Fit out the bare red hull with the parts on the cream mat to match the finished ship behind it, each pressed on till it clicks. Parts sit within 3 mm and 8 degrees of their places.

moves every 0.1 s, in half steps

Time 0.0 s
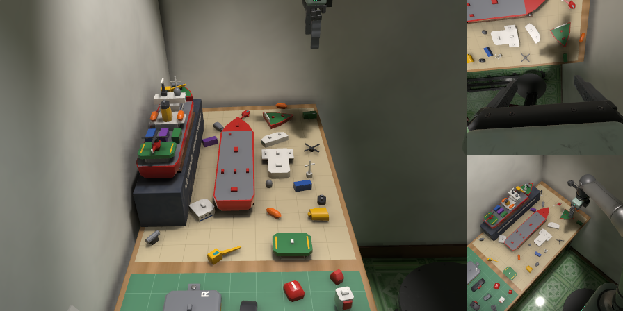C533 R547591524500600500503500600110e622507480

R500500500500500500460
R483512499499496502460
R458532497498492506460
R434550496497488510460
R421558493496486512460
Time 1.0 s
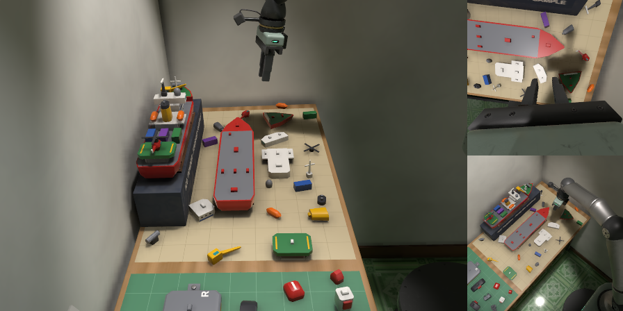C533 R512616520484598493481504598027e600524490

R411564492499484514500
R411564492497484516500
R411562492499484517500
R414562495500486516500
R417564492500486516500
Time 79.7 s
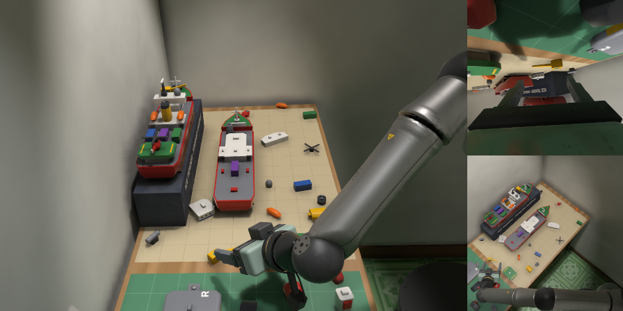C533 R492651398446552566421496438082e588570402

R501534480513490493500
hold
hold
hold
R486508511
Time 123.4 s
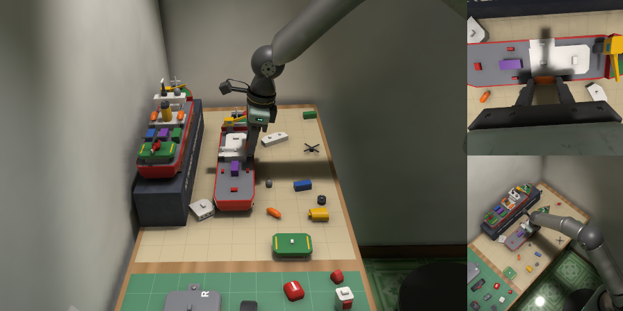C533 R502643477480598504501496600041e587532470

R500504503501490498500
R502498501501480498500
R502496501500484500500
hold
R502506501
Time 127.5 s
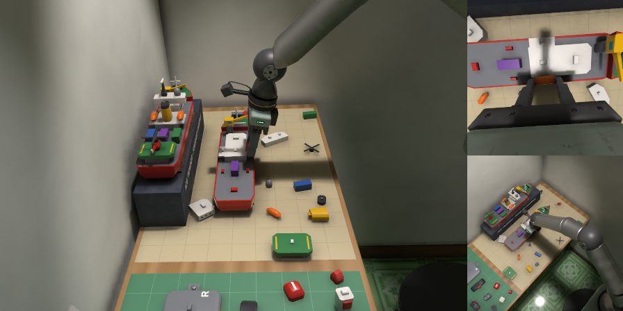C533 R502645477478598504502496600041e586533470

R502508501
R502500501
R502494501
hold
hold
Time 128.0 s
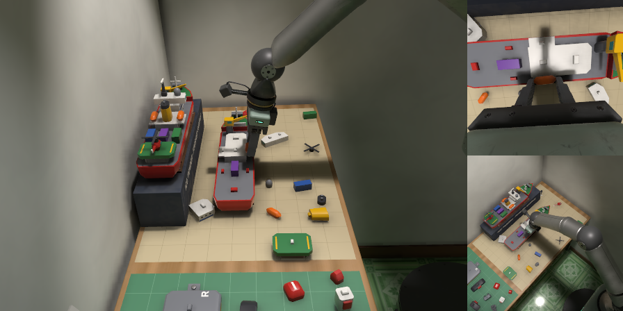C533 R502645477480598504502496600041e586533469

R502494501500500500510
hold
R500496500
hold
hold
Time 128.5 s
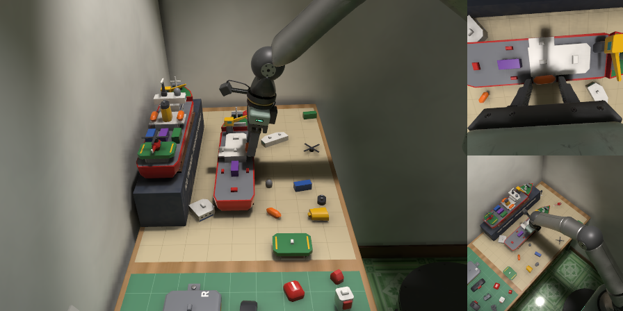C533 R503644478480598504502496600051e587533470

hold
R504472498
R503450490
R483458461500500503500
R460484432499500504500
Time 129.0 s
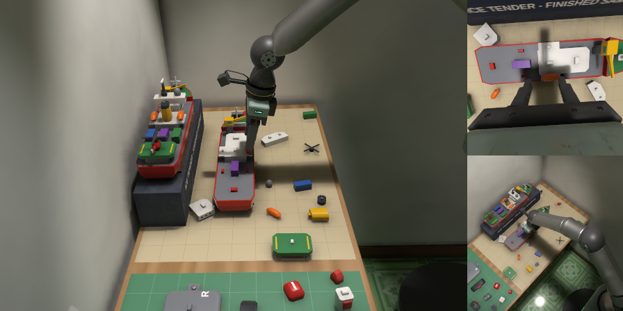C533 R500636472479598504502496600051e589529467

R447500416499502504500
R445504415499502504526
R443508415498500506500
R443508415498500506500
R444510416496502505500
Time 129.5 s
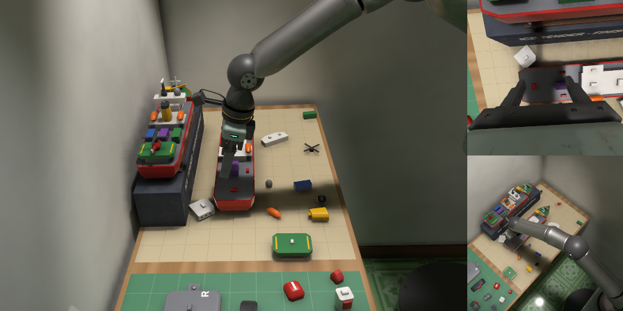C533 R487637450475597503503498600077e581539455

R446516423498502506500
R456530449
R470544473
R479552491499500502500
R484546497
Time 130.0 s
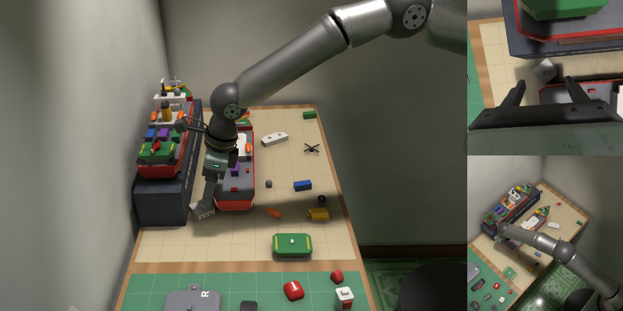C533 R476648438473596502504499600077e574554448

R492528501
hold
hold
hold
R493518499499498502500
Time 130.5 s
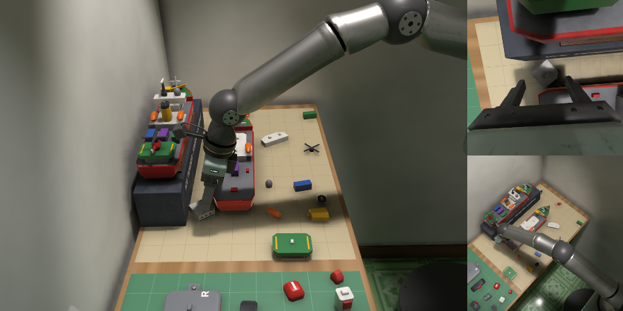C533 R475651438472596502504499600077e573557448

R488534498497496500500
R488542498
R490536500500498500500
R493530499
R494522501
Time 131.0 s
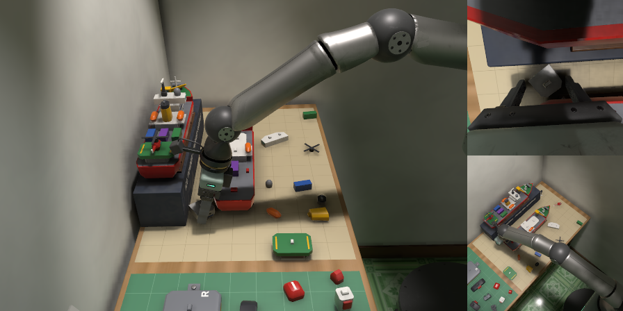C533 R472660438473596500501500600077e570565449

R496510502
R499504502
hold
hold
R500500500500500500497
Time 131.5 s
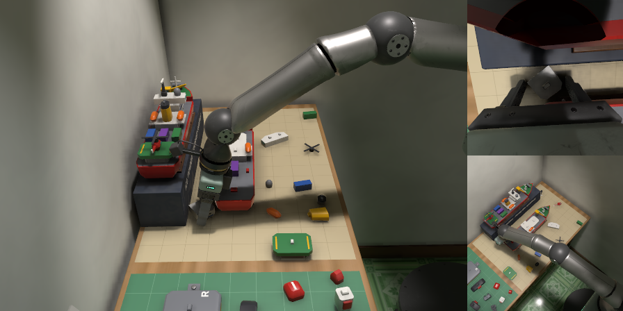C533 R472661438472596500501500600077e570567449

hold
R500500500500500500497
hold
R500500500500500500497
hold
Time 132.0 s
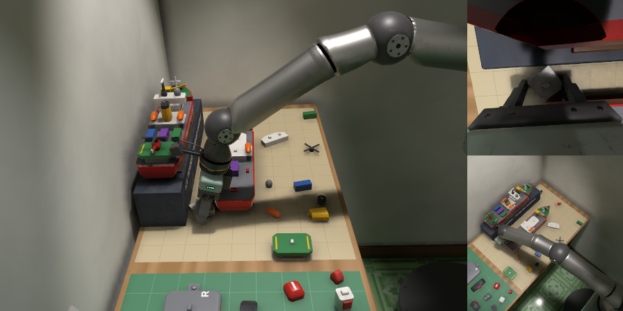C533 R472661438472596500501500600068e570567449

R500500500500500500497
hold
R500500500500500500497
hold
R500500500500500500497
hold
hold
R500500500500500500497
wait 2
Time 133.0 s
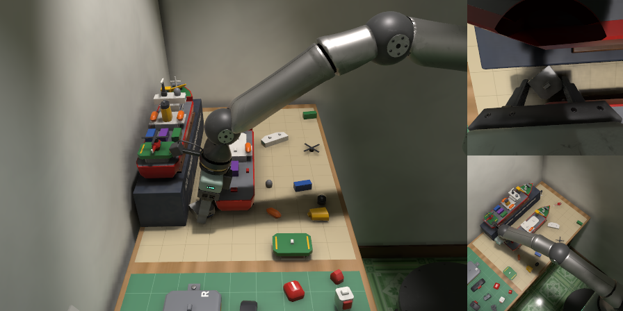C533 R472661438472596500501500600063e570567449

R501498483
R504496467
R507492459
R508482465
R510460469
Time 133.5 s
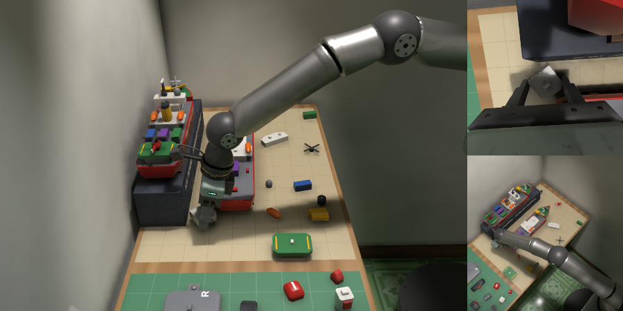C533 R474658429472596500501500600063e571565444

R513440474
R521434471
R531444461
R538488459
R536536465
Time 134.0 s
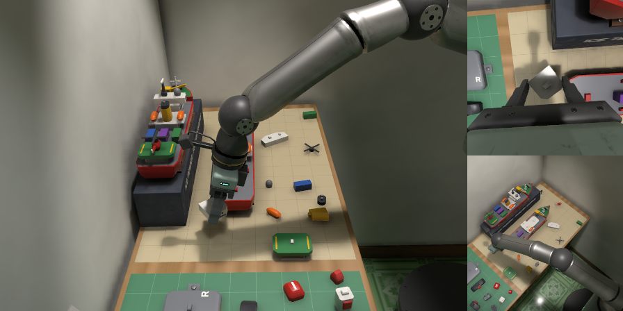C533 R481648420472596500501500600063e577552440

R520560478
R508554491
R501532498
hold
R500500500
hold
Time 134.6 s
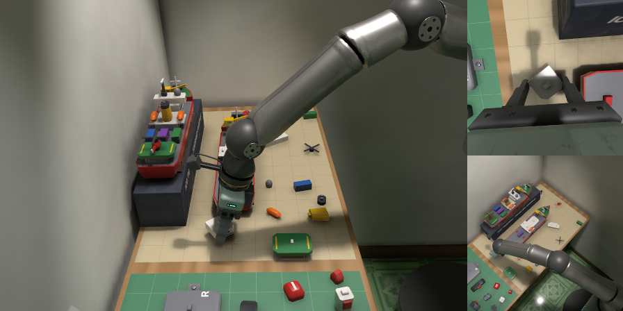C533 R483657418472596500501500600063e576556437

R499502502
R500510503500498500500
R500518503502496501500
R500518500
R500514500
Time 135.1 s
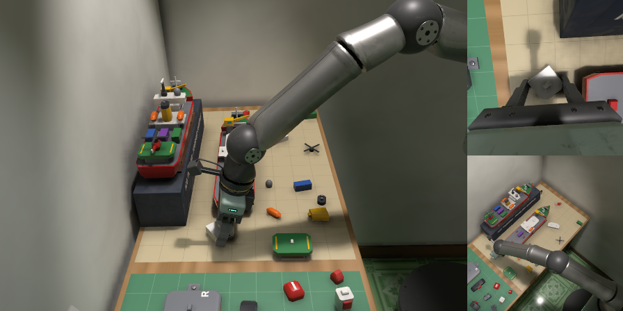C533 R483661418472596500500500600063e575557437

R500508500
hold
hold
R500502500500498500510
hold
hold
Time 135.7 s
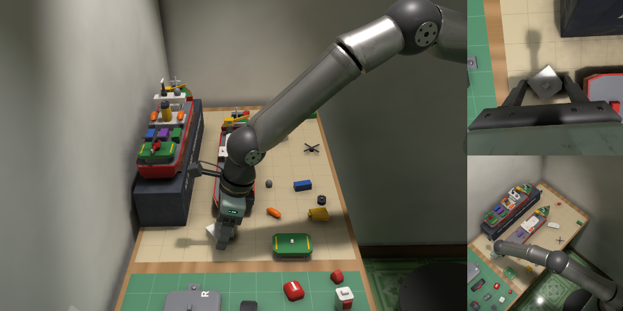C533 R483661418472596500499500600073e575558437

hold
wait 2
R507472501
R513450500501494498500
R510450500506476489500
R502470501509460479491
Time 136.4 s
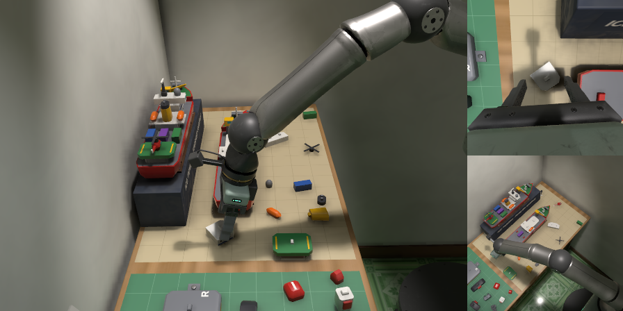C533 R485654418475597500491498600073e576553439

R496484502509454476500
R495490503507452475500
R493492502505450475500
R493492502503454477500
R497496500501472486500
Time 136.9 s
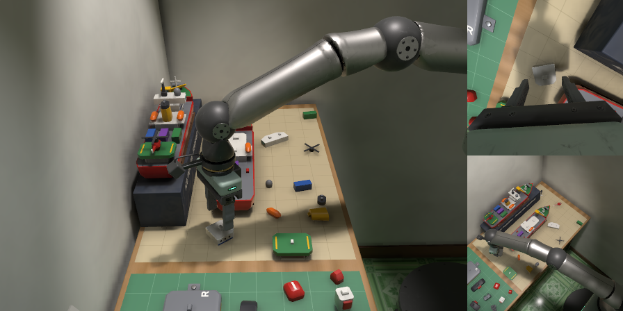C533 R484650419498600500447499585064e570570442

hold
R500500500500498500500
hold
hold
R500518500500502500500
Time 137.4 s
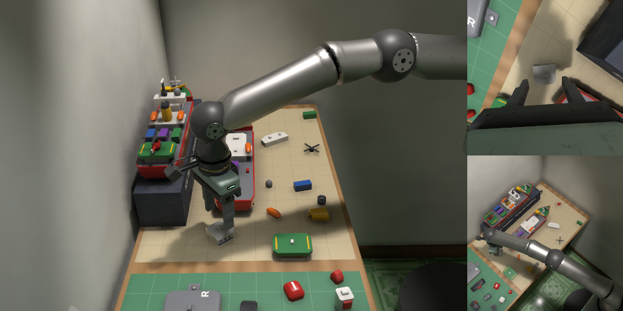C533 R483650419500600500443500582064e569573442

R500536500
R498544499
R500540497500500500493
R500532500
R500524500
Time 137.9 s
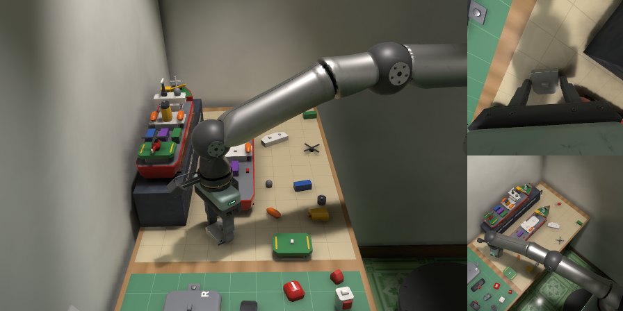C533 R483660419500600500444500583057e568579441

R500512500
hold
hold
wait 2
R500500500500500500495
hold
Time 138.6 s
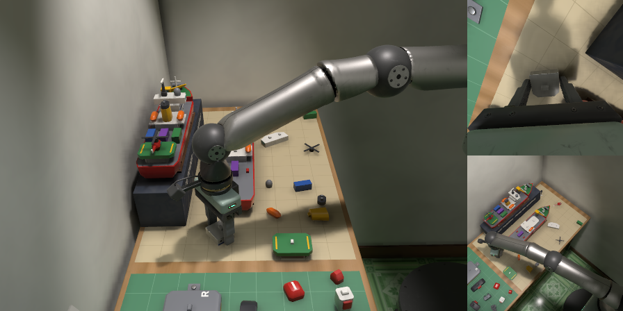C533 R483661419500600500444500583057e568580441

hold
R500500500500500500495
hold
R500500500500500500495
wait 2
R500470500
R501440506
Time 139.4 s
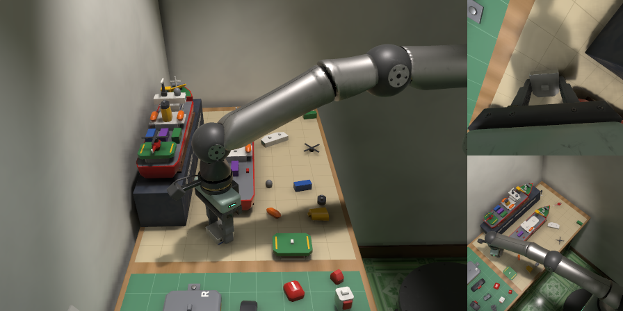C533 R483659419500600500444500583050e568579441

R503416518500494500500
R505412535500486500500
R509418556500480500500
R514432575501474498500
R514456591501468498500
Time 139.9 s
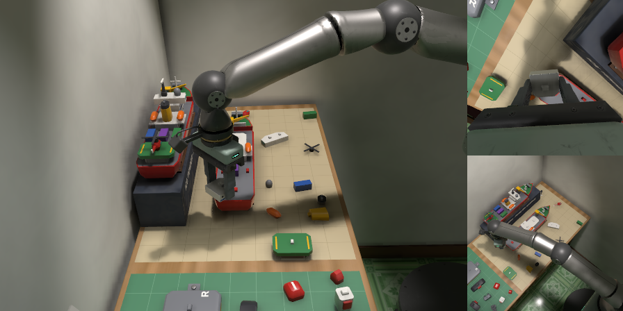C533 R485638431500600500432500573050e572559450

R515476599500462500500
R515490605500462500500
R516496608500462500500
R515500605500462500500
R515500605501462498500
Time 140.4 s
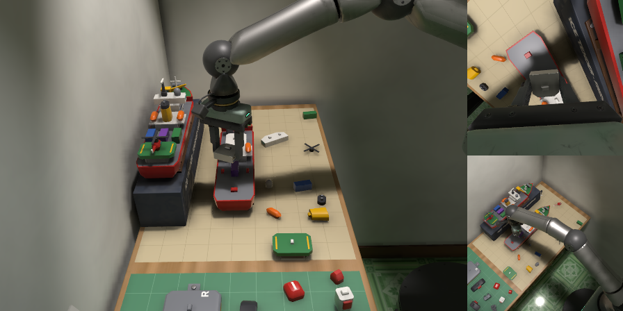C533 R489634457500600500412500548050e576550467

R515500605500462500500
R517502606500462500500e516496569
R515502605500462500500
R514506597500464500500
R510524567500476500500
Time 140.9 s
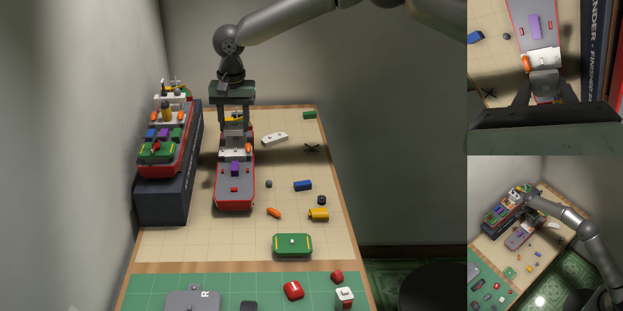C533 R493635488500600500400500510050e580549485

R505538532500488500500
R500528510
R500508503
R502500501502500501500
hold
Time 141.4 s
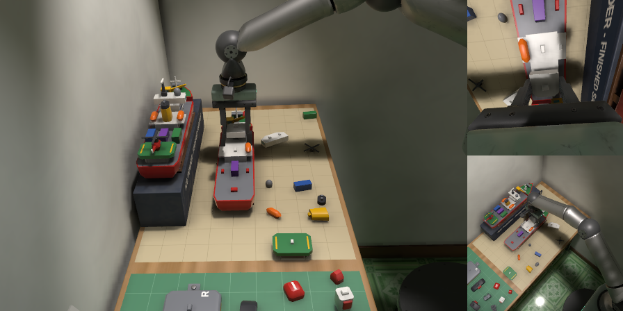C533 R494640493500600500400500504050e579551487

hold
R497506500498500499492
R496512499500498497500
R497512500
R498508499
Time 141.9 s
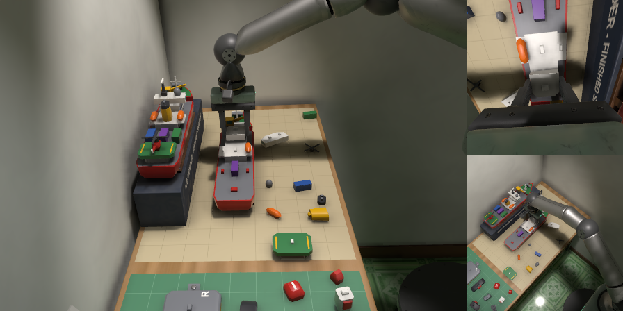C533 R493642493501600500400501503050e578554487

R500508500
R500508500
R500508500
R500508500
hold
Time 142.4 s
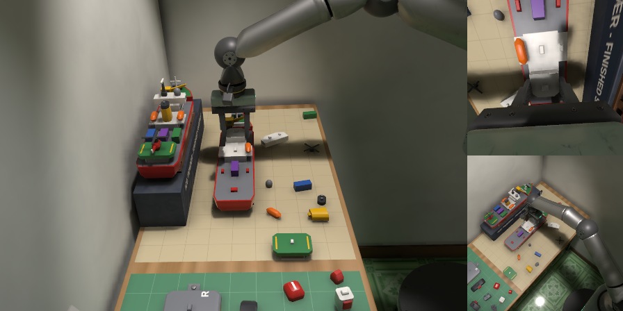C533 R493644493501600500400501503050e578555487

hold
R500512500
R500518500
R500526500
R500532500
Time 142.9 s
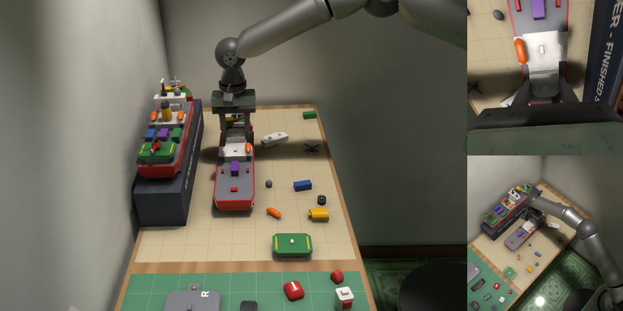C533 R493644493500600500400500503050e578555487

R500534500
R500538500
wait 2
R500524500
R500510500
R500502500
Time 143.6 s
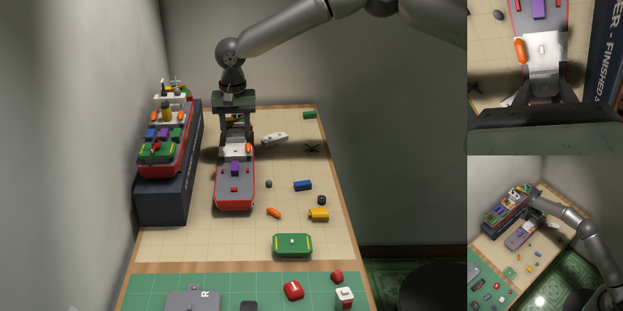C533 R493644493500600500400500503050e578555487

R500496500
hold
hold
R500496500500500500510
hold
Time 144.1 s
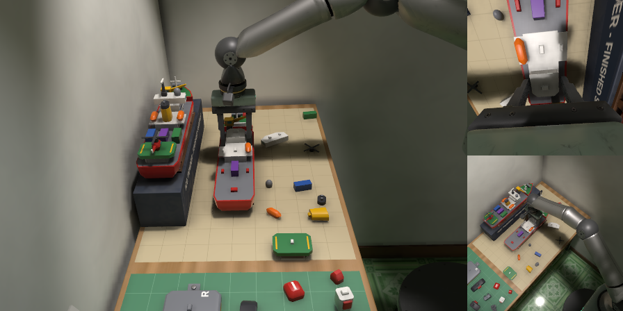C533 R493644493500600500400500503060e578554487

hold
hold
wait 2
R500472497
R504450488500496500500
R514464457500484500500
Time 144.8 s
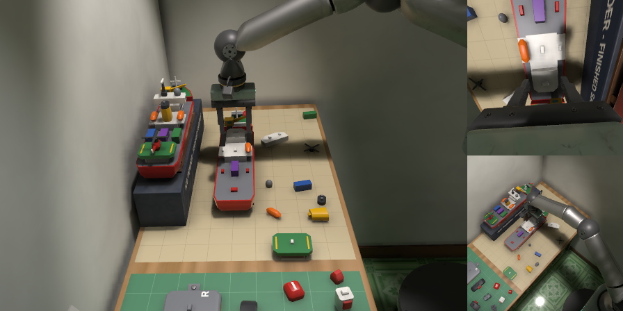C533 R494638492500600500400500502060e579551487

R525496425500472500500
R530512409500466500500
R533518406500464500470
R531524404500464500500
R531524404498466499500
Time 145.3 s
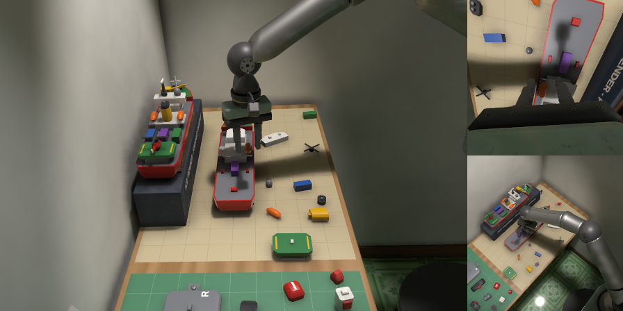C533 R502641468500600500404500471030e582542479

R533522406498466499500
R533522406500464500500
R531522404500464500500
R530522409500466500500
R529520420500470500500
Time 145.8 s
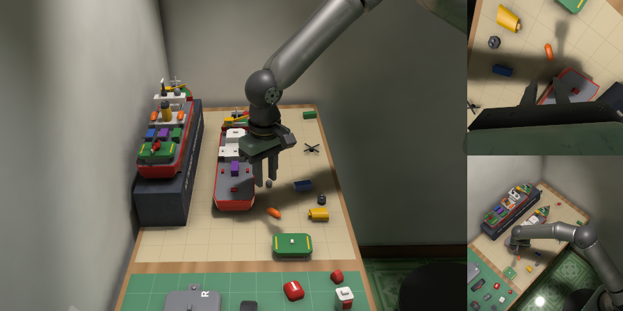C533 R511647442500600500419500441030e582540470

R523514434500476500500
R512508463500486500500
hold
hold
R500500500
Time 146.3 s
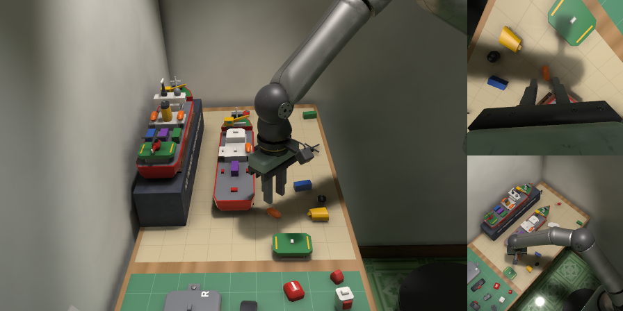C533 R514649433500600500427500432030e581540466

R500504500
R499520502497494500500
R497536500497490500500
R499542502500492500500
R500538500500496500493
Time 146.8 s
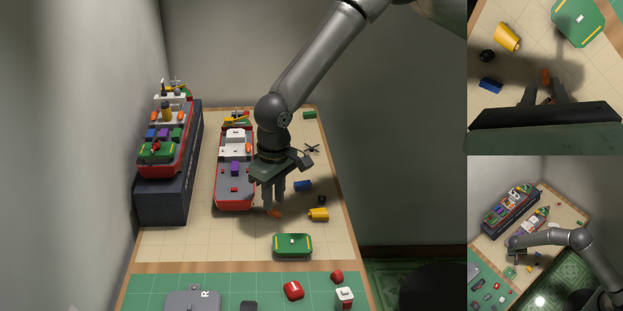C533 R514656433500600499430500428030e579544467

R500532500
R500524500
R500514500
R500504500
hold
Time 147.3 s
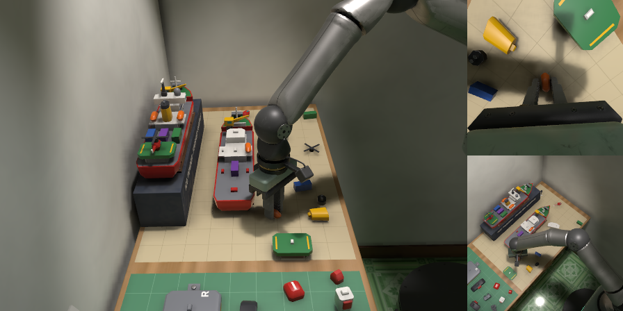C533 R514661433500600499431500428023e577547467

hold
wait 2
R500500500500500500495
hold
R500500500500500500495
hold
